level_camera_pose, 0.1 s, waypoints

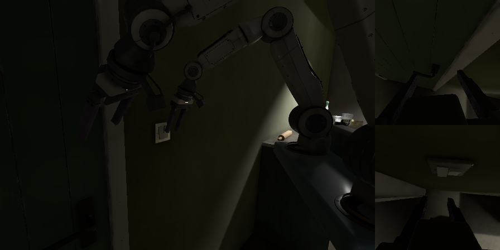R -57 177 789, -32 93 19, 66 7 75, 40. L -184 92 424, -52 75 42, 44 -19 88, 80. Camera 1399, 0 20 98, 100 -2 0
R486544447468593519566507575040 L454523356448575542544481588080

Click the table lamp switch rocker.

R491544442470594517565507575080
